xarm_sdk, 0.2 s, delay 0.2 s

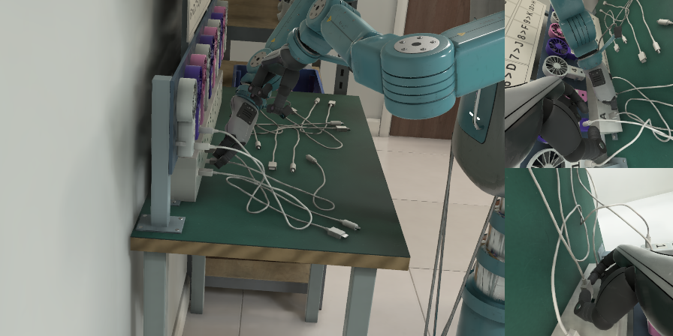R 616 -42 40, 54 -1 -84, 0 100 -1, 5, tips 18 32 107, 18 60 108, 7 45 62. L 530 56 191, 35 20 -92, -49 87 0, 15, tips 17 -26 106, 17 -68 108, 6 -44 74. Base. Camera 526 1307 605, 1 -92 -39, -100 -4 6
right.set_servo_cartesian([615.5, -41.9, 40.4, -179.6, 32.8, 180.0])
right.set_gripper_position(44)
right.move_thumb(18.2, 32.5, 106.7)
right.move_index(18.0, 60.0, 108.1)
right.move_middle(6.6, 44.9, 61.9)
left.set_servo_cartesian([530.3, 56.2, 190.9, 179.9, 23.6, -150.5])
left.set_gripper_position(136)
left.move_thumb(17.3, -25.7, 106.5)
left.move_index(17.0, -68.5, 107.7)
left.move_middle(6.3, -43.7, 74.2)
base.move(0.0, 0.0, 0.0)

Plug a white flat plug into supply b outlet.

right.set_gripper_position(0)
right.move_thumb(18.6, 42.7, 101.7)
right.move_index(20.0, 50.0, 102.2)
right.move_middle(6.6, 44.8, 62.0)
left.set_servo_cartesian([530.6, 56.0, 190.9, 179.9, 23.6, -150.5])
left.set_gripper_position(139)
left.move_thumb(17.2, -26.3, 106.1)
left.move_index(17.5, -68.5, 107.7)
left.move_middle(6.2, -43.7, 74.4)
